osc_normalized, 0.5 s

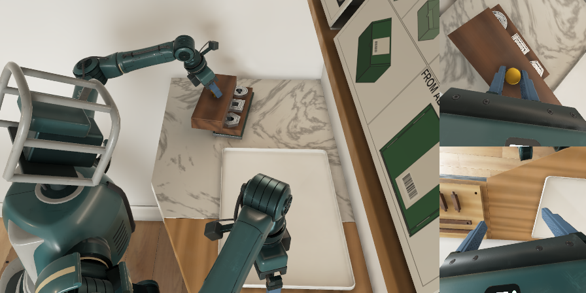R 370 -300 247, 0 0 -100, 0 100 0, 110. L 500 486 123, 48 10 -87, 23 -97 1, 29. Base. Camera 162 -763 986, 21 73 -65, 96 -27 0

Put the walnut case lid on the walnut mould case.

[0.000, 0.000, 0.000, 0.000, 0.000, 0.000, -1.00, 0.385, 0.098, 0.001, 0.000, 0.000, 0.000, 1.00, 0.000, 0.000, 0.000]
